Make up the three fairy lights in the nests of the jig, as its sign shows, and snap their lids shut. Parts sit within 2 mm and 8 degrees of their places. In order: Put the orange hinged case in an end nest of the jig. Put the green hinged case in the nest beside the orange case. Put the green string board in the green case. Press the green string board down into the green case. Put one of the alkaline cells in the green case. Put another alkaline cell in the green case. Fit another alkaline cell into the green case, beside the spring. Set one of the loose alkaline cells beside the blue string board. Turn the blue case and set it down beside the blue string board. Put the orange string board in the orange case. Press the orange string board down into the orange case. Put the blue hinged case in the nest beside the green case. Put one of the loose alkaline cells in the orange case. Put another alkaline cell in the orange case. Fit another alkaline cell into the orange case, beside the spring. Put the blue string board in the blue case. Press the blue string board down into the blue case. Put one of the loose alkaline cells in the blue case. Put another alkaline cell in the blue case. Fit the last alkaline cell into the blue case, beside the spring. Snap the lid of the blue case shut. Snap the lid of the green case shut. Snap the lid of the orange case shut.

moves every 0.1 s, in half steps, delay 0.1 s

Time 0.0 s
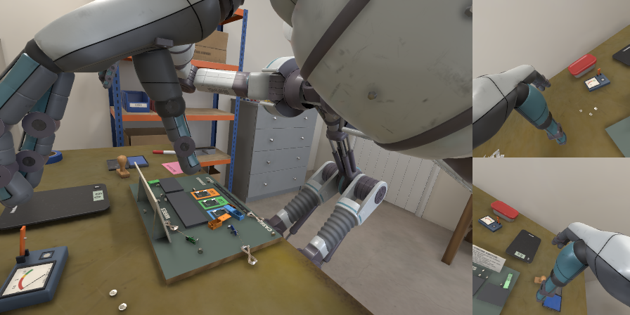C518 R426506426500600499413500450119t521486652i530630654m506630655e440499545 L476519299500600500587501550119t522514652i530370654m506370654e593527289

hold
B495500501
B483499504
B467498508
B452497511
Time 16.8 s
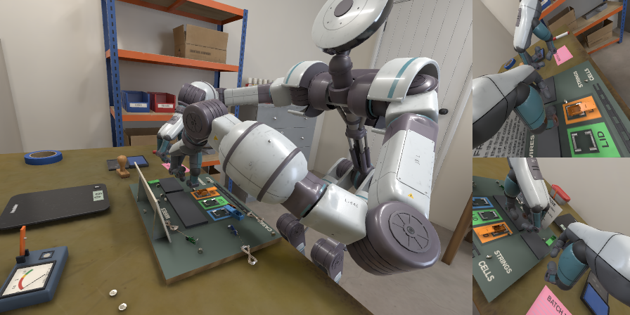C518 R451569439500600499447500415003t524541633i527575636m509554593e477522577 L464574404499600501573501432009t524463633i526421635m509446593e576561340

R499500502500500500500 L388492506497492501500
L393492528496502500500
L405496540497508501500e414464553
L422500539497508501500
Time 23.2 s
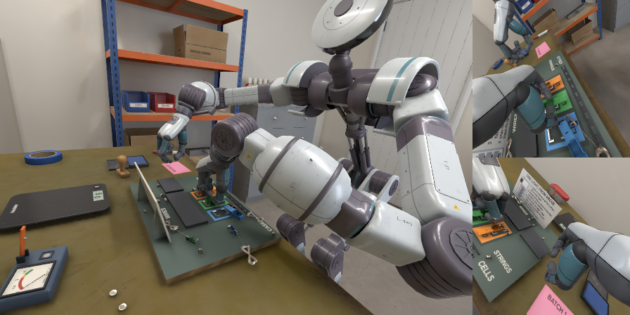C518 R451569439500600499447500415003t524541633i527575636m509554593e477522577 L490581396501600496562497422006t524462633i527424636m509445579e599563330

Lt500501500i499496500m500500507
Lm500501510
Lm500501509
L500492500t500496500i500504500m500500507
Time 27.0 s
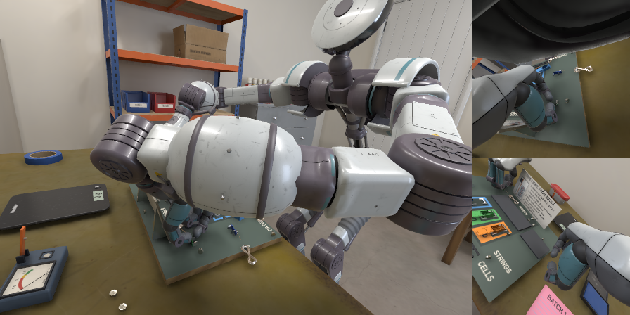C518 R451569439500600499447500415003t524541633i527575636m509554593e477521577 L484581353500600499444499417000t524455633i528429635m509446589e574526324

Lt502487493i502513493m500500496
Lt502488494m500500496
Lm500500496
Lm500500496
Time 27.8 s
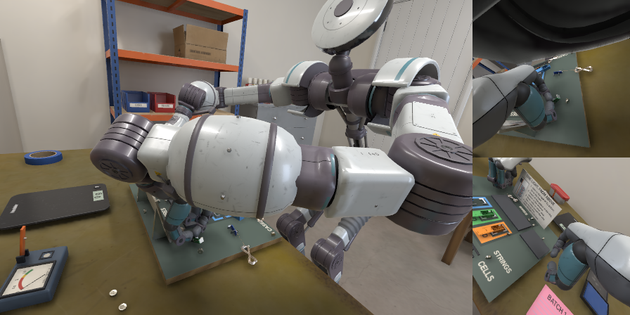C518 R451569439500600499447500415003t524541633i527575636m509554593e477521577 L484581353500600499444499417000t524452633i528433634m509445580e574526324

L496476502t502488494i502510495m500499498e498478496
L489452510t501488494i501510495m500499499e489452495
L480430518t502487493i499511494e480448502
L471420529500498500500t503485491i502514492e470454510
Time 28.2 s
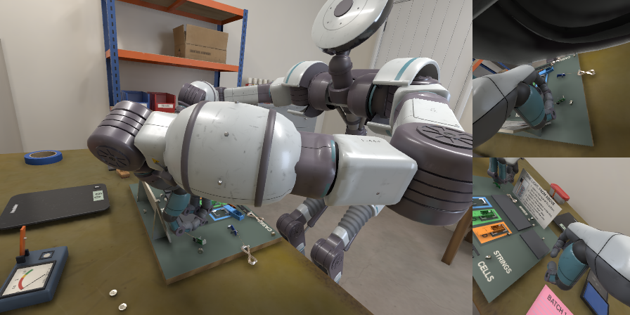C518 R451569439500600499447500415003t524541633i527575636m509554593e477521577 L482572355500600499444499417000t524449632i528435633m509444578e571519324

L466424536500494500500e470468514
L474448531500488500500e480478509
Lt503484491
L501498503t503486492i503513493m500500499
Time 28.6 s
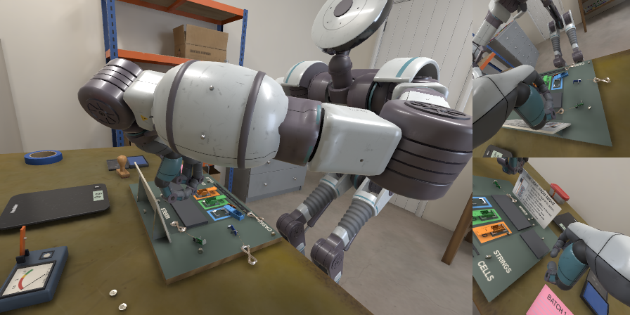C518 R451569439500600499447500415003t524541633i527575636m509554593e477521577 L477561360500600499449499414000t524449632i528435633m509444578e567514326

Lt502490494i502509495m500499497
Lt501494496i501505497
Lt501498498i501502499m500499497
L508510495495502497500t500500499i500499500m500501501
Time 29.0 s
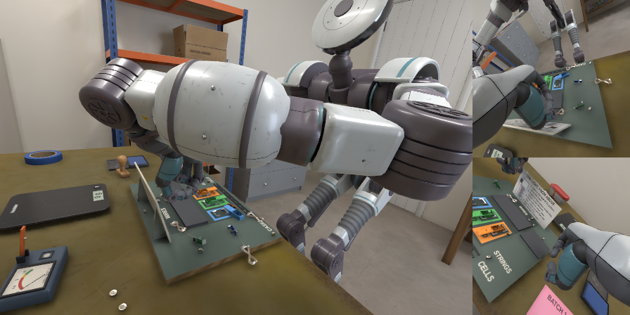C518 R451569439500600499447500415003t524541633i527575636m509554593e477521577 L477561360500600499449499414000t524450632i528435634m509443575e567514326

L519522488489504491500t500506500i499493501m500503508e501490498
L536540475486506484500t500510501i499488502m500501512e504476493
L547554461485508479500t500510501m500501514e504466493
L541558464490506482500t500506501i499494501m500500511e503478495
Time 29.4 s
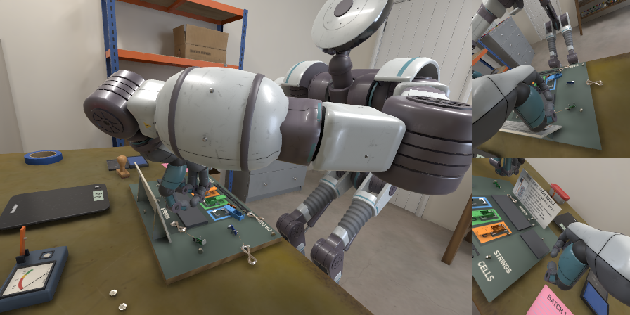C518 R451569439500600499447500415003t524541633i527575636m509554593e477521577 L484569355510599490446497416003t524458633i528424635m509445587e568511325

L521548478495504490500i499499500e500496500
L508530491
L501512498498500499500t500499500i500501500
Li500501500
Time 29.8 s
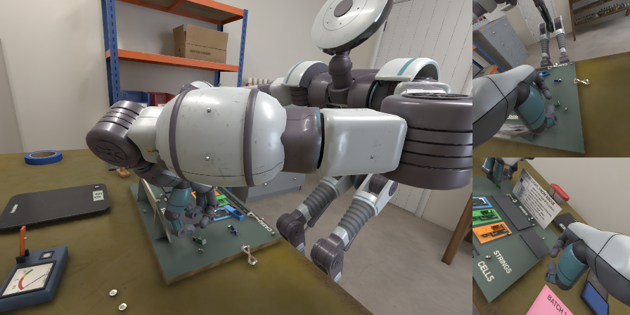C518 R451569439500600499447500415003t524541633i527575636m509554593e477521577 L487575352514598488444498417006t524461633i527423636m509446593e568511325

hold
Lt500499500i500501500
L504508498500502500500
L510518495498502499500t500499500i500501500
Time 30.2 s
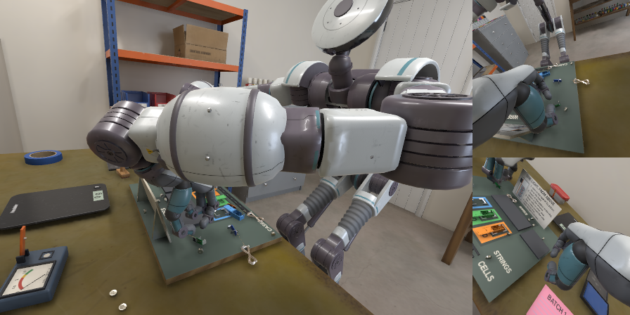C518 R451569439500600499447500415003t524541633i527575636m509554593e477521577 L487576352514598487444497417004t524460633i527424636m509446593e568511325

L510524495498502499500
L507522497
L501514498
L501506498
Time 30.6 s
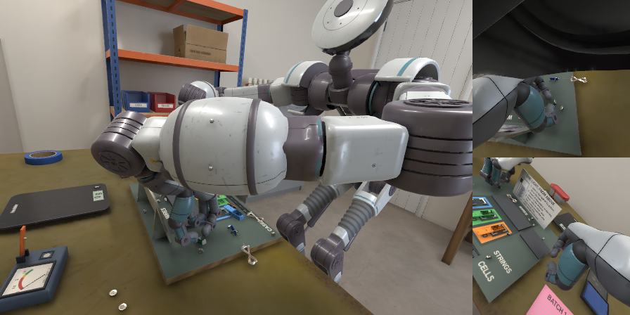C518 R451569439500600499447500415003t524541633i527575636m509554593e477521577 L489580351514598486443497418003t524459633i527425636m509446593e569513324

hold
Li500501500
Lt500496500i500505500
hold
Lt500496500i500505500
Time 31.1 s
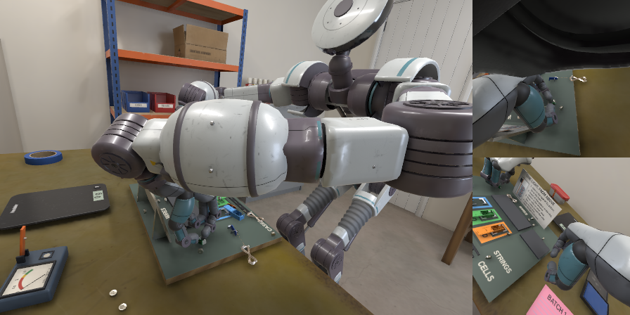C518 R451569439500600499447500415003t524541633i527575636m509554593e477521577 L489580351514598486443497418000t524456633i527429636m509446593e569513324

Lt500496500i501505500
Li501505500
Lt500496500
Lt500496500
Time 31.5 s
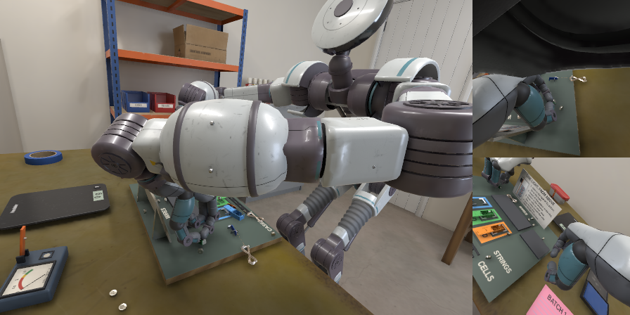C518 R451569439500600499447500415003t524541633i527575636m509554593e477521577 L489580351514598486443497418000t524453633i528434636m509446593e569513324

Lt500496500
Lt500499499i500503499m500500498
Lm500500496
Lt500499498
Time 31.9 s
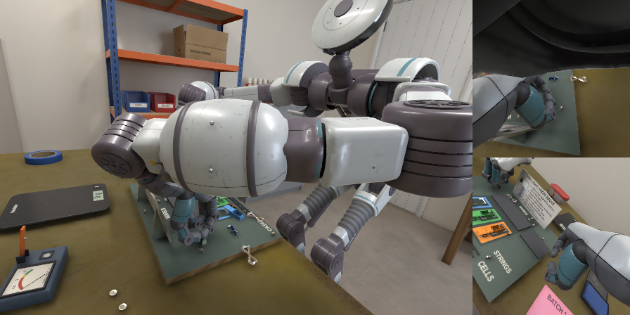C518 R451569439500600499447500415003t524541633i527575636m509554593e477521577 L489580351514598486443497418000t524451633i528435636m509446591e569513324

Lt501498499m500500496
Lm500500496
L499492502t501495498i501505497
L498476503t502489494i502511493
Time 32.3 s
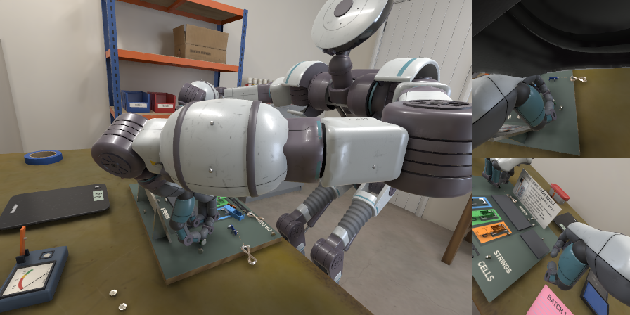C518 R451569439500600499447500415003t524541633i527575636m509554593e477521577 L489580351514598486443497418000t524451633i528435636m509445586e569513324

L490454508t503482490i504517488m500500497e492472502
L481432516i503517488m500500496e481458507
L472422527e472438515
L469424535500494500500i503518488m500500496e471440517
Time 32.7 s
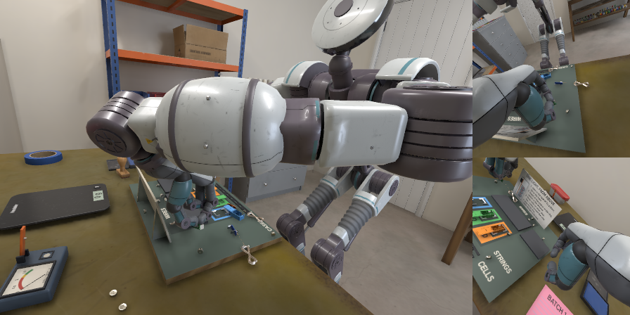C518 R451569439500600499447500415003t524541633i527575636m509554593e477521577 L486568354514598486443497418000t522451633i528435636m509445583e566505326

L472440542498480503500i504518487e489458507
L485470552499458509500m500499497e521486485
L495492558499434513500e555508464
L501500567499416516500e579520452
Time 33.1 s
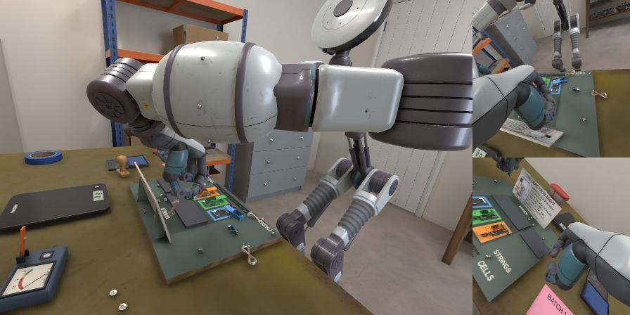C518 R451569439501600499447500415003t524541633i527575636m509554593e477521577 L482560365513598488467493406000t522451633i528435636m509445579e568500324

L503504575500404519500e594518447
L505504580502400520500e600504449
L507504577506406518500e593496456
L505502571508414517500e574486468
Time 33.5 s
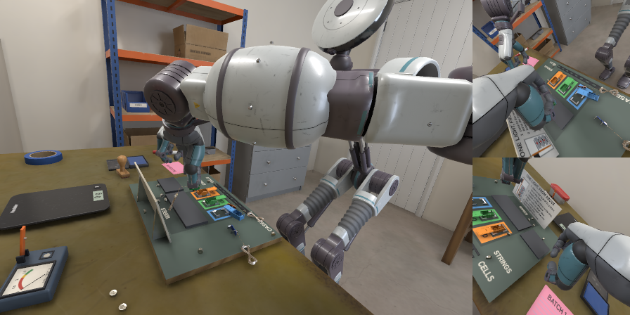C518 R451569439500600499447500415003t524541633i527575636m509554593e477521577 L482561380507600494533492406000t522451633i528435636m509444579e585500315

L507508558508430514500
L506520539505454510500
L512532526506474506500
L524540522
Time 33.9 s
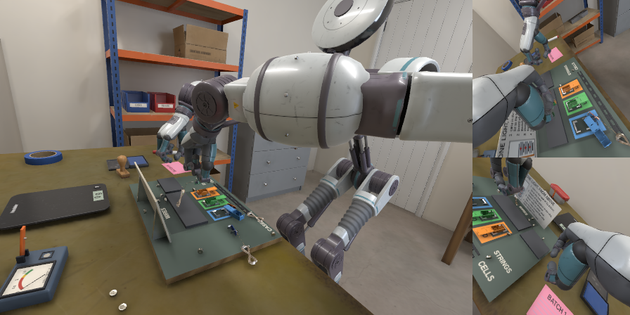C518 R451569439500600499447500415003t524541633i527575636m509554593e477521577 L483564390502600499564498424000t522451633i528435636m509444579e593499312

L533542523
L537542523499500502500e518512494
L532544520e515510495
L522542514e508516498
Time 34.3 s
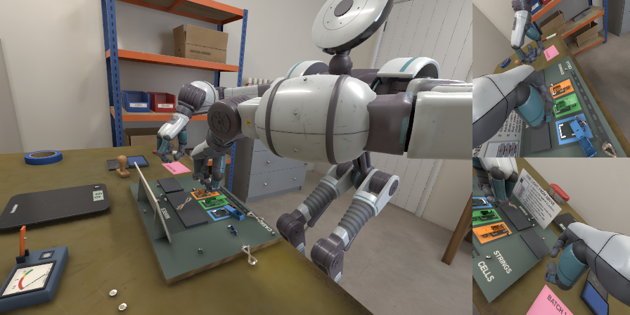C518 R451569439500600499447500415003t524541633i527575636m509554593e477521577 L490573394501600499566498425000t522451633i528435636m509444579e596502311

L512534507e503514499
hold
L502504501
hold
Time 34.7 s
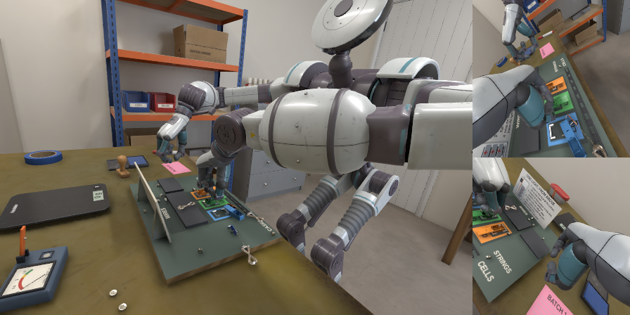C518 R451569439500600499447500415003t524541633i527575636m509554593e477521577 L491577395501600499566498425000t522451633i528435636m509444579e596504311

hold
L500502500506496506500
L498504499508494510500
L501506498506494509500
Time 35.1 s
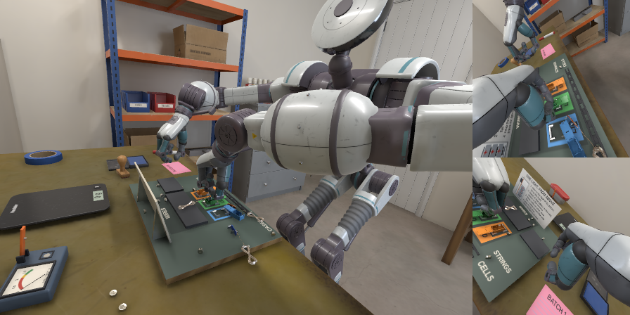C518 R451569439500600499447500415003t524541633i527575636m509554593e477521577 L491577395498600502567503426000t522451633i528435636m509444579e599505310

L500506500
L501506503
L501504503
L502504501
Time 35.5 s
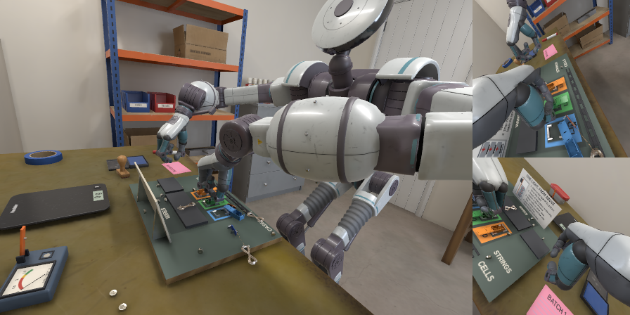C518 R451569439500600499447500415003t524541633i527575636m509554593e477521577 L491579396496600503568504427000t522451633i528435636m509444579e600506310

L503504499
L500506500
hold
hold
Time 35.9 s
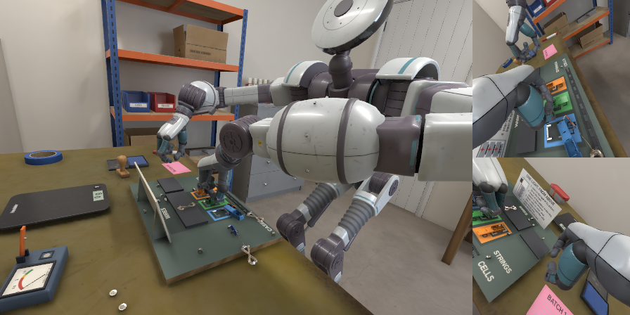C518 R451569439500600499447500415003t524541633i527575636m509554593e477521577 L491579395496600503568505427000t522451633i528435636m509444579e600507310

L502504501
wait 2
L502502501
L503502502
hold
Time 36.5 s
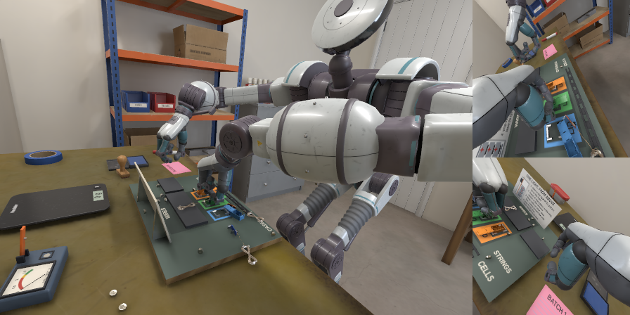C518 R451569439500600499447500415003t524541633i527575636m509554593e477521577 L491579395496600503568505427000t522451633i528435636m509444579e600507310

L503504502
hold
hold
L502500501
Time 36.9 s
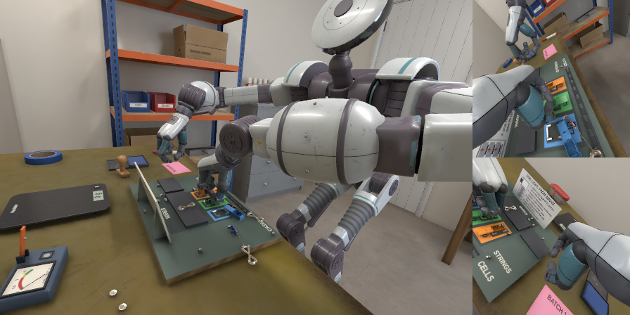C518 R451569439500600499447500415003t524541633i527575636m509554593e477521577 L491579395496600503568505427000t522451633i528435636m509444579e600507310

L500498500
L498492499
L498488499
L498490499
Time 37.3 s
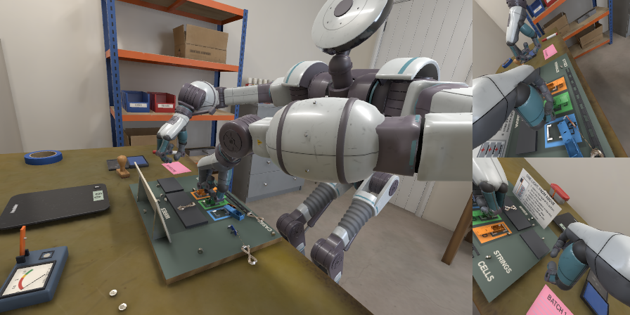C518 R451569439500600499447500415003t524541633i527575636m509554593e477521577 L491578395496600503568505427000t522451633i528435636m509444579e600506310

L500496500
hold
hold
L500502500497504498500t506482490
L500502500496506495500
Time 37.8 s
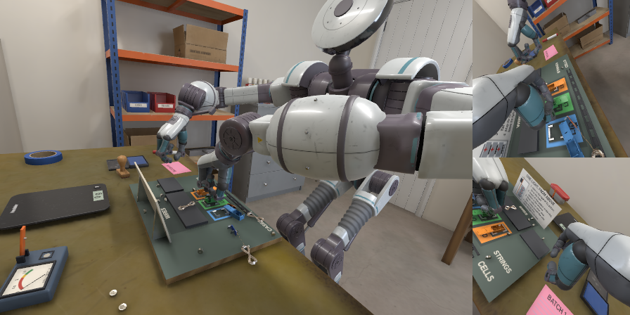C518 R451569439500600499447500415003t524541633i527575636m509554593e477521577 L491577395496600503568504427000t522451633i528435636m509444579e600506310

L499504502496506495500
L500506500
L502506501
L504504500
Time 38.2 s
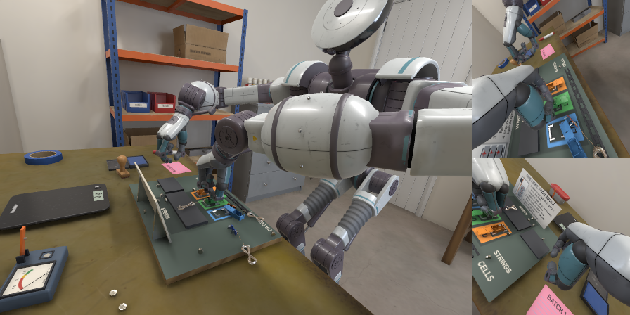C518 R451569439500600499447500415003t524541633i527575636m509554593e477521577 L491578395499600500565501424000t523451633i528435636m509444579e598506310

L502504501
L502506501
L502508501
hold
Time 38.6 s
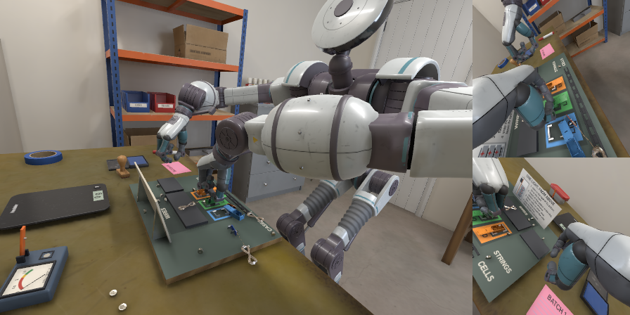C518 R451569439500600499447500415003t524541633i527575636m509554593e477521577 L491579395499600500566501424000t523451633i528435636m509444579e598506310

hold
hold
L500502500
Le497494501
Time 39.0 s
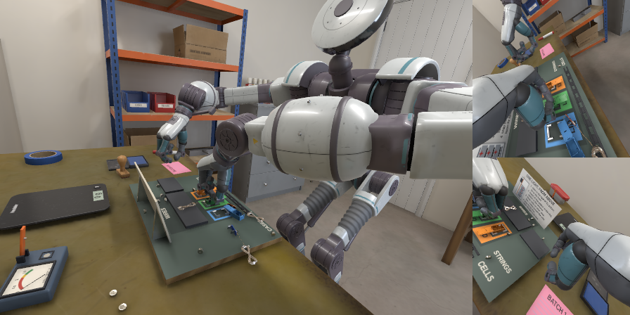C518 R451569439500600499447500415003t524541633i527575636m509554593e477521577 L491579395499600500566501424000t523451633i528435636m509444579e598506310

L502500501
L503500502
hold
L503502502
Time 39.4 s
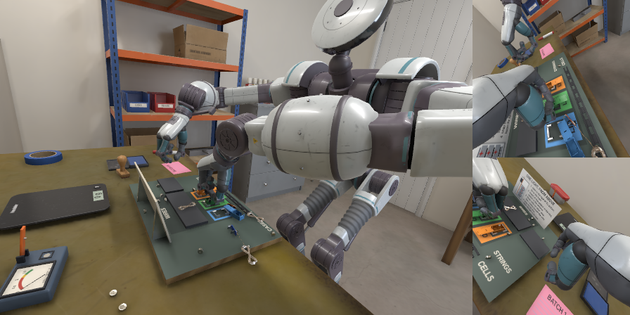C518 R451569439500600499447500415003t524541633i527575636m509554593e477521577 L491579395499600500566501425000t523451633i528435636m509444579e598505310

hold
hold
Lt504485492i503515490
Lt502494497i501506496
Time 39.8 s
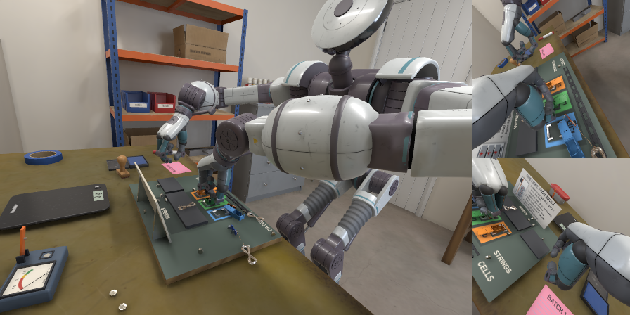C518 R451569439500600499447500415003t524541633i527575636m509554593e477521577 L491579395499600500566501425000t523451633i528435636m509444579e598505310

Lt500501500i500499500
hold
Lt500503500i499496500m500501504
Lt501506500i499493500m500501508
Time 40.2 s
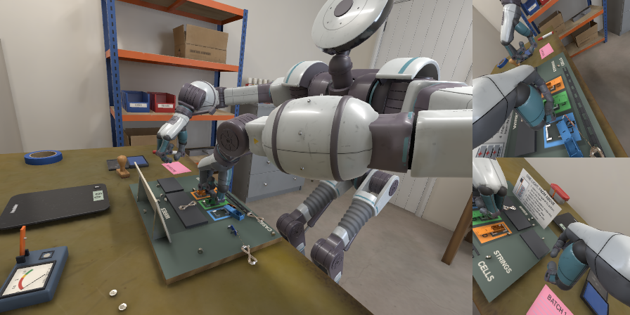C518 R451569439500600499447500415003t524541633i527575636m509554593e477521577 L492580396499600500566501424000t523452633i528434636m509444579e598506310

Lt501509501i499490499m500502509
Lt501506500i499491499m499500508
Lt500502500i499495500m499500506
Li500499500
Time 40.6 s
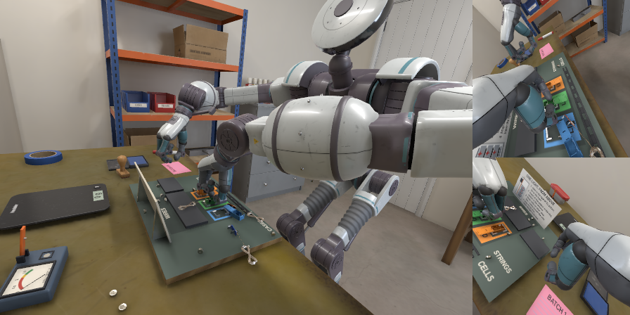C518 R451569439500600499447500415003t524541633i527575636m509554593e477521577 L492580396499600500566501424004t524460634i527424635m509446589e598506310

Li500502500m500500502
L500492500i500502500
L500484500498500499500
L500484493
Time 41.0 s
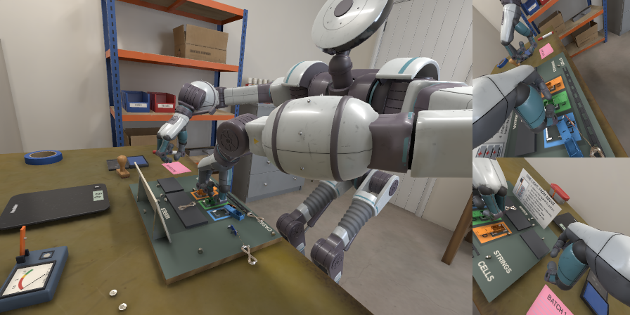C518 R451569439500600499447500415003t524541633i527575636m509554593e477521577 L492579396499600500566501424003t524459634i526425635m508446592e598505310

L501494487
L503500480m500500501
L504502482
L503506488
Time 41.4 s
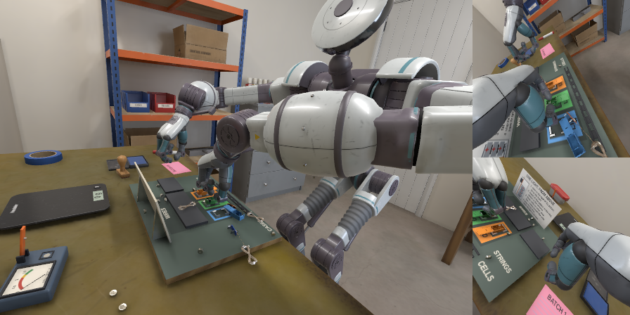C518 R451569439500600499447500415003t524541633i527575636m509554593e477521577 L492577393499600500566500424003t524459634i526425636m508446593e600505310

L500512496
L499516502
L499518502
L500518500e497500501
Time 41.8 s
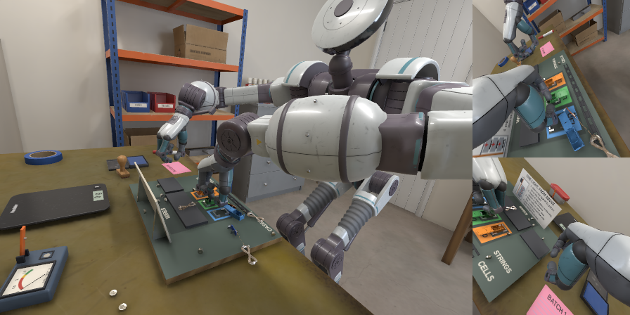C518 R451569439500600499447500415003t524541633i527575636m509554593e477521577 L492580392499600500566500424003t524459634i527425635m508446593e600506310

L500516500
L501514498
hold
Li499498503
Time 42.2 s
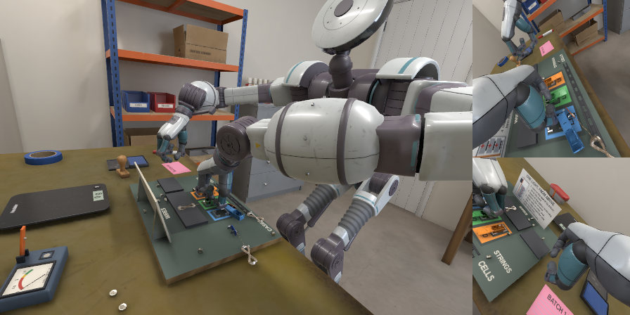C518 R451569439500600499447500415003t524541633i527575636m509554593e477521577 L492581392499600500566501424002t524459634i527427633m508446593e600506310

hold
Li499497504
L502498497
L503484495i499496505
L499472483498504499500
L496466465498512499500i500499500
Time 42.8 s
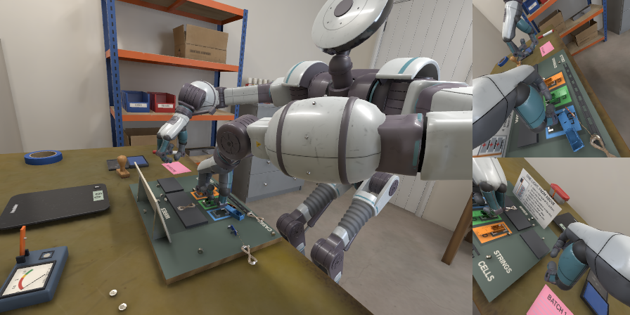C518 R451569439500600499447500415003t524541633i527575636m509554593e477521577 L492579391500600500565500424004t524459634i526423638m508446593e601505309

L493472435500522500500i500502498
L493484409500528500500e517508496
L492494392500532500500e511508497
L489494388500536500500i500501499
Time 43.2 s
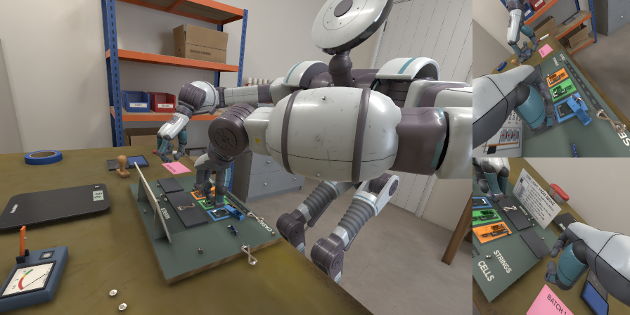C518 R451569439500600499447500415003t524541633i527575636m509554593e477521577 L491574377499600499553500415003t524459634i526424636m508446593e604506309

L489492385501536498500
L489492388499536497500
L491496400498532499500e474500508
L492500418498528499500
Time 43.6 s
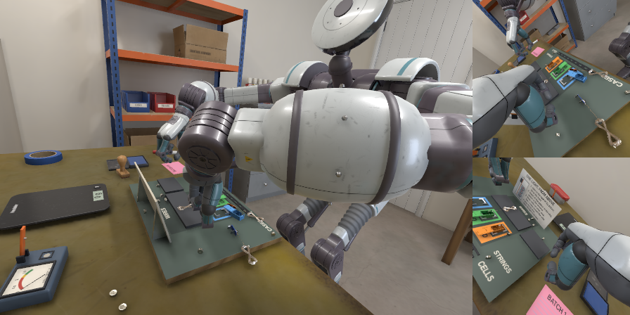C518 R451569439500600499447500415003t524541633i527575636m509554593e477521577 L489572354499600500530501404003t524459634i527425636m508446593e602509309

L497510444497518498500
L499522471497510498500
L498518492
L498508499
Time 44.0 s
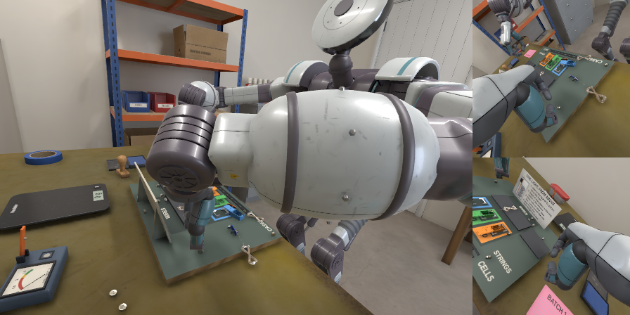C518 R451569439500600499447500415003t524541633i527575636m509554593e477521577 L489575344500600500518500402003t524459634i527425636m508446593e599510310

hold
hold
L507514500500506500500
L513526501500512500500
